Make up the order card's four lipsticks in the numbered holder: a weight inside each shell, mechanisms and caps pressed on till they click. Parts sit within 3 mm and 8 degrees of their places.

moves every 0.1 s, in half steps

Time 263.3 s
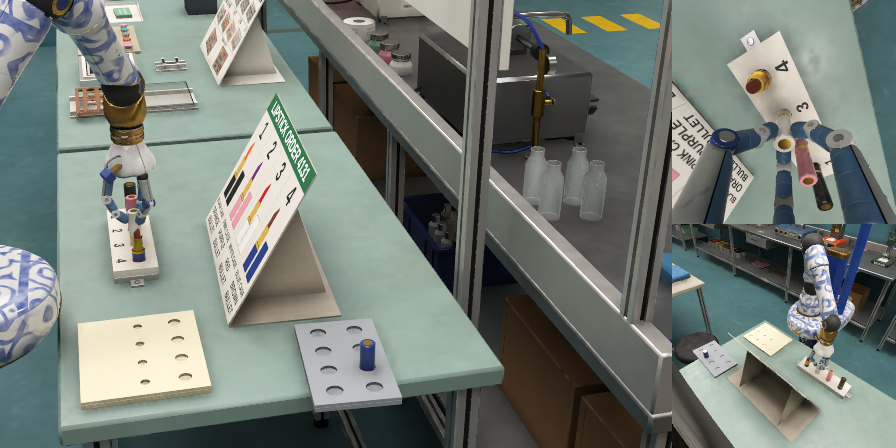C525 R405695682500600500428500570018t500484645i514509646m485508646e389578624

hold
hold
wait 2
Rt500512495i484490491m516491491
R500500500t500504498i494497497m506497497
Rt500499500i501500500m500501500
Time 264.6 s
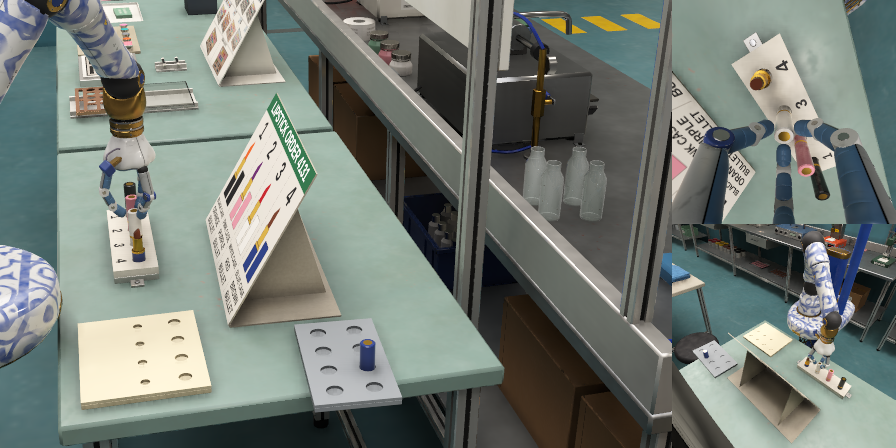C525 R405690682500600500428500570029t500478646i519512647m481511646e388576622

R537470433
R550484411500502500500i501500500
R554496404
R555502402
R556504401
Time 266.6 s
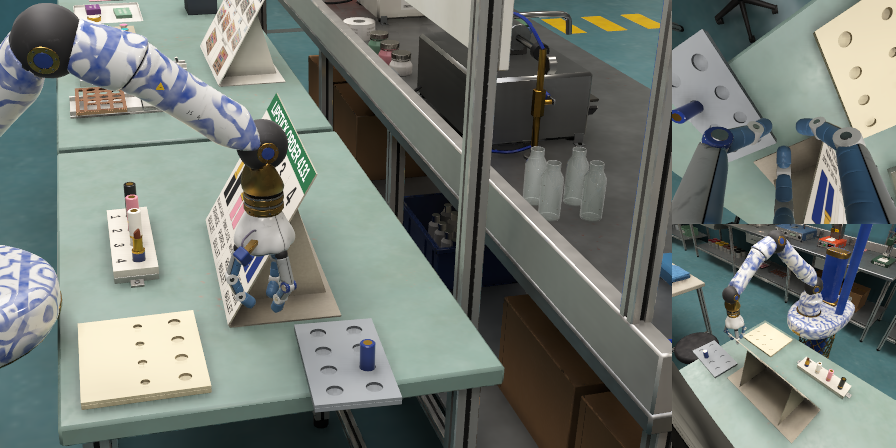C525 R471689595500600500432500573032t500476647i521512647m479512646e405586577

R606504458499502497500
R612504468
R610506474499502497500
R604508480
R592512485499502497500
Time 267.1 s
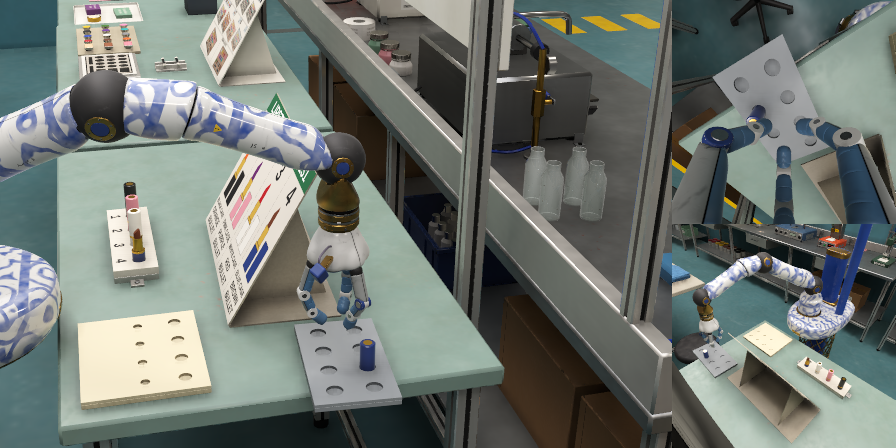C525 R501690584500600500433500574032t500476647i521512647m479512646e422609578

R563520491
R534526497499502497500
R513516501
R503506502
hold
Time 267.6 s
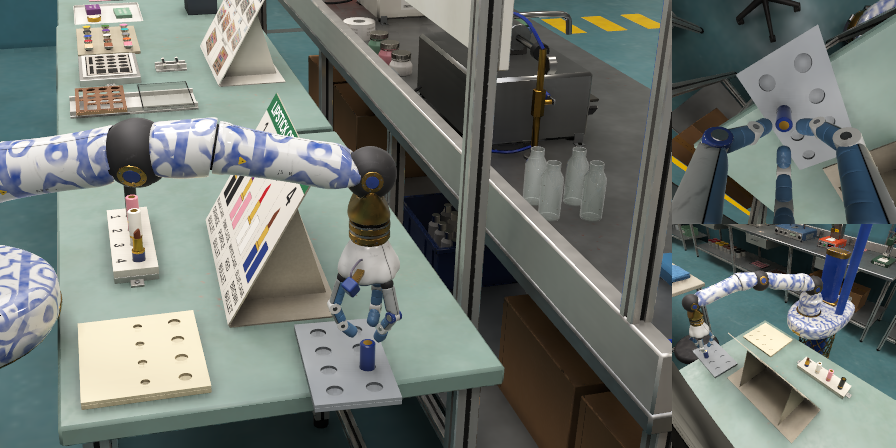C525 R509694583501600500434500575032t500476647i521512647m479512646e428625583

hold
hold
hold
hold
R501516498
R503534499
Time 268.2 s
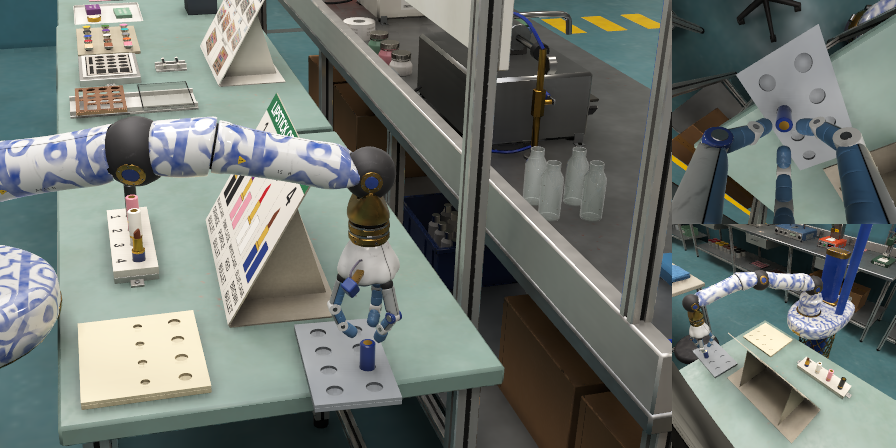C525 R510695583501600500434501575032t500476647i521512647m479512646e428625582

R503544499
R500538500
R498522499
hold
R500500500
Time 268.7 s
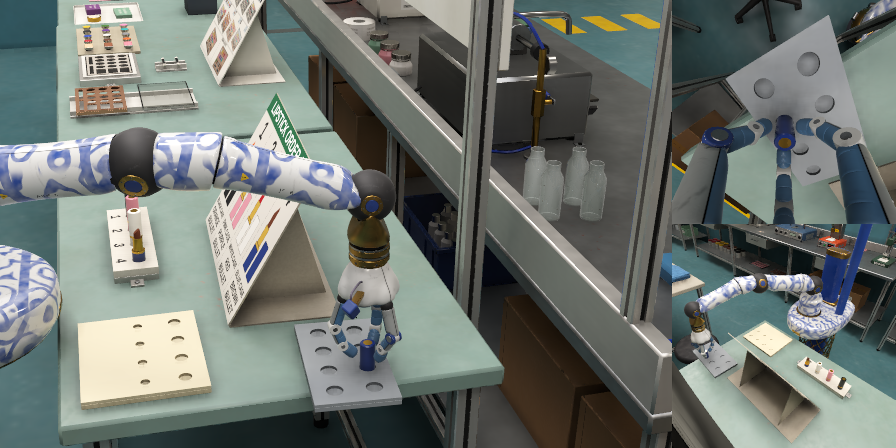C525 R510703583501600500434500575032t500476647i521512647m479512646e429628582

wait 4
Rt500506500i495497500m504498500
Ri491495500m509495500
Rt500506500i496497500
Rt500506500i495497500m504498500
Rt500505498i494497497m504498497
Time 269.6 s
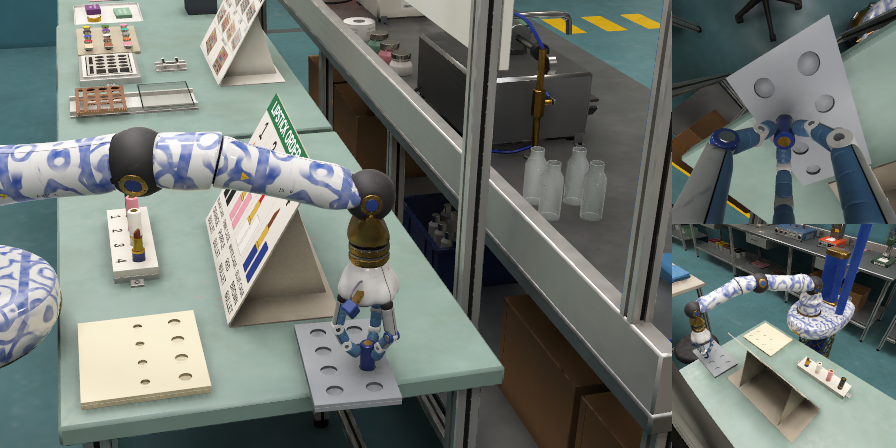C525 R510703583501600500434501575021t500481647i517509647m484509647e429628582

Rt500510495i486492492m512493493
Rt500512493i483490489m516491490
Ri484491491
R499488502m517492491
R499468502500498500500i485491491
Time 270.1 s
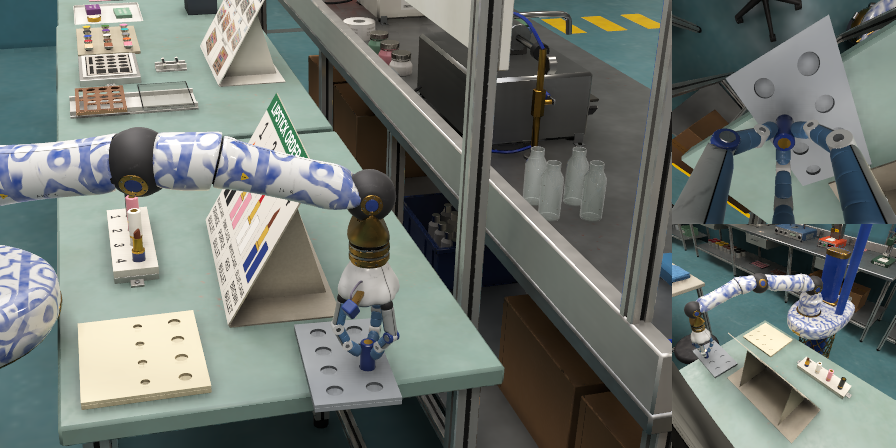C525 R510702583501600500434501575018t500484646i514509646m484508646e429628582

R486446504t500512494i484490491m517492491
R465428507
R436430514500498500500t500513493i483489489m519491489
R410450519t500515492i481488488m521490488
R394470526501498503500i480488487m522490487
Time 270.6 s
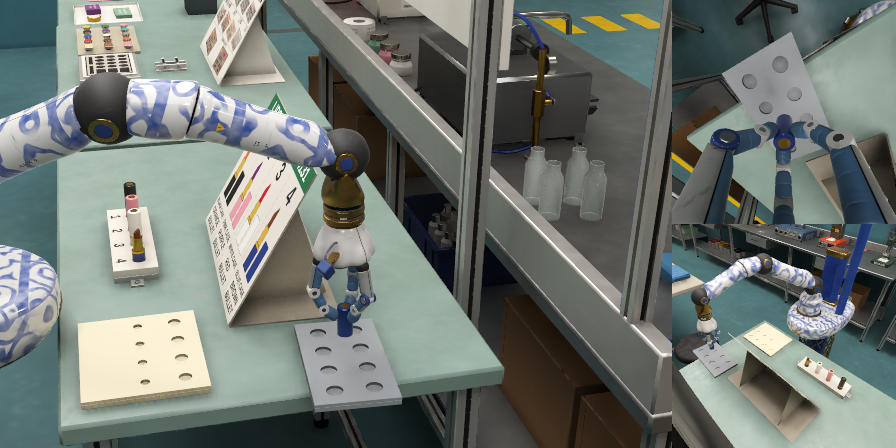C525 R498688585502600500432501574018t500484646i514509646m484508646e419604578

R390480533t500515492
R392484541501498503500
R394486549
R399486557501498503500
R405484563
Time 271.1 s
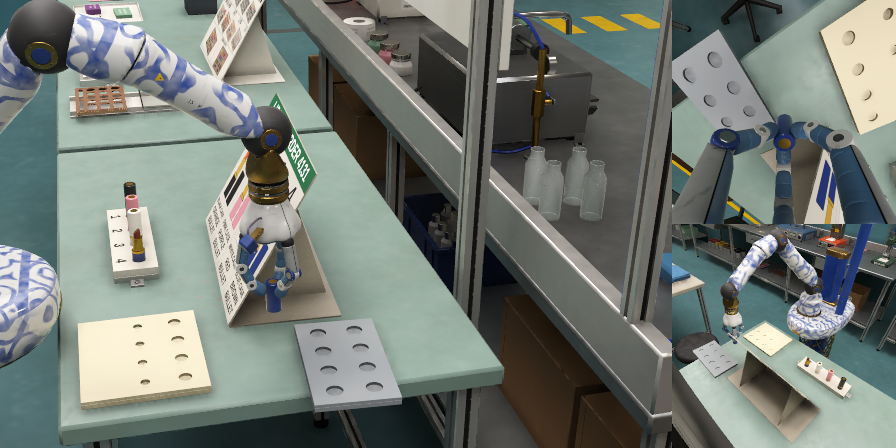C525 R473684595502600500432501573018t500484646i514509646m484508646e401582580

R408484569501498503500
R411486573
R413486577501498503500
R418486580501498503500
R421486583501498503500
